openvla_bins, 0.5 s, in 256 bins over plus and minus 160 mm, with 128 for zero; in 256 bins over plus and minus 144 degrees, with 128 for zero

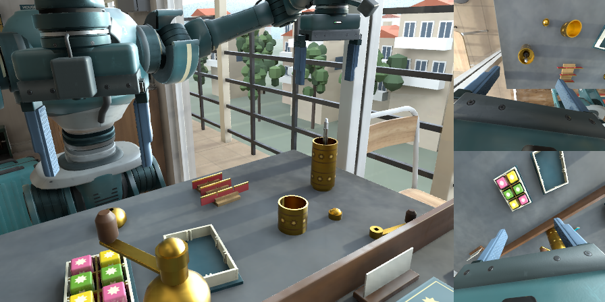R -142 9 388, 4 93 35, 99 -10 14, 92. L 205 -154 723, 1 93 36, -94 13 -31, 110. Base. Camera 382, -4 -93 -36

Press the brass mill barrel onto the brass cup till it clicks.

128 128 128 128 128 128 213 131 130 132 128 128 127 255 128 128 128
